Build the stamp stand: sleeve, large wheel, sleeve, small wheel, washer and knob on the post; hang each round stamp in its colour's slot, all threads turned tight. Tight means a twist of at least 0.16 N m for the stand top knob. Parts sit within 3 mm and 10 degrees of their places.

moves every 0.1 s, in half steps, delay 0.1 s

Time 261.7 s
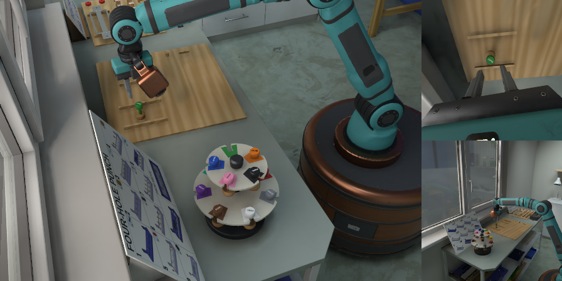C544 R440714519500600500591500541037

hold
hold
hold
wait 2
R503498497
R503498494
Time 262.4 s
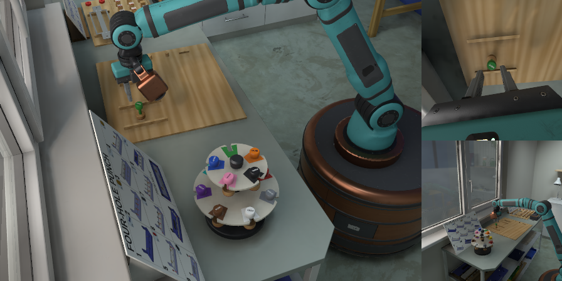C544 R439717520500600500591500541037

hold
hold
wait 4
R501500501
R503506503
R501522504
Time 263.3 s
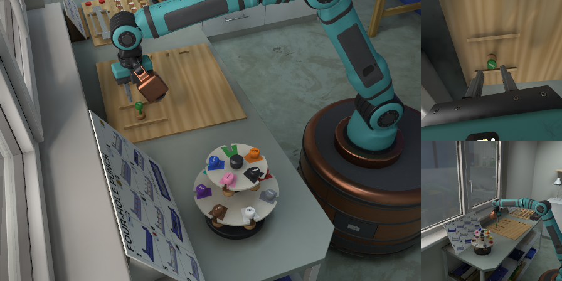C544 R439717519500600500591500541037

R501536504
R501540504
R500534503
R501522501
R503514500500500500463
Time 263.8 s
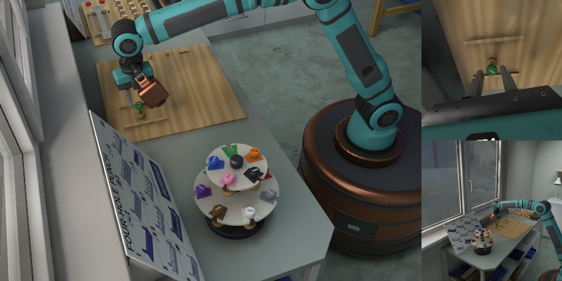C544 R439724520500600500591500541037

hold
hold
hold
R501498499
R501492499
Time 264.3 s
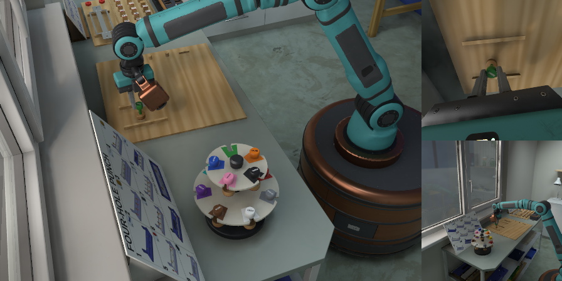C544 R439726520500600500591500541022

R503484497
R511466488
R524446473
R548430446
R569422419
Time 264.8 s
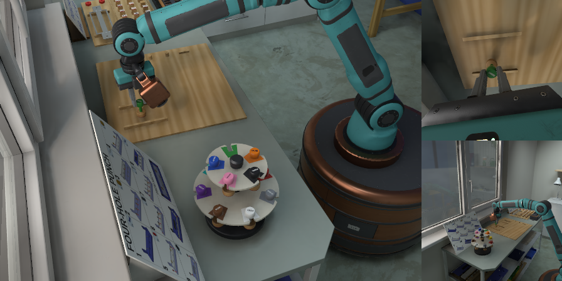C544 R441720518500600500591500541022

R587424397
R597426386
R600430381
R601432379
R604436379
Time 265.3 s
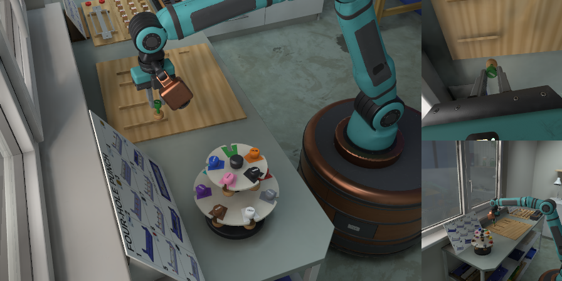C544 R459705496500600500591500541022

R605438378
R605440378
R605444378
R607448379
R608452381
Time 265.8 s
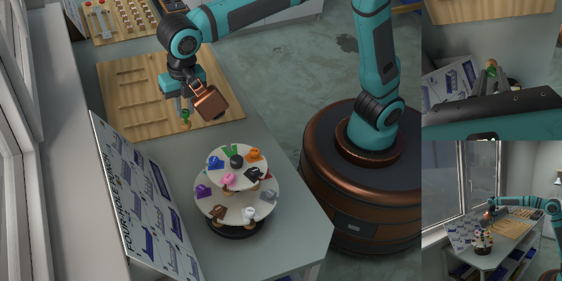C544 R481693471500600501591500541022

R606458385
R600468396
R582486421
R562498447
R538504471
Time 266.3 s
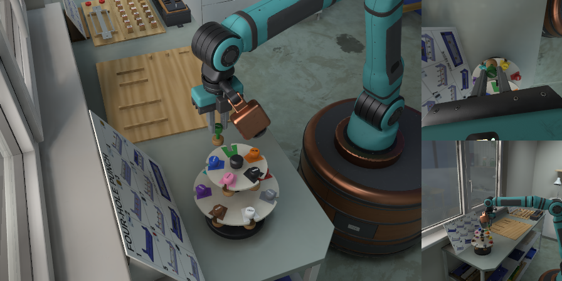C544 R501687449500600501591500541022

R522504486
R510502496
hold
hold
hold
hold
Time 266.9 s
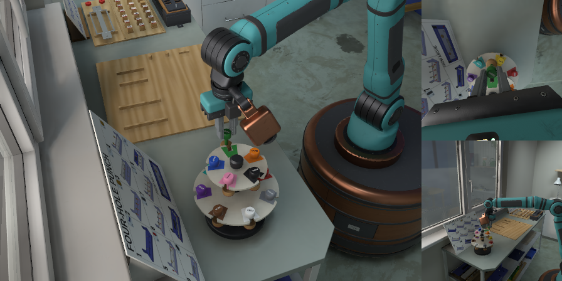C544 R505688446500600500591500541022

hold
R500498506
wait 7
R501498499
R503500492
R508502476
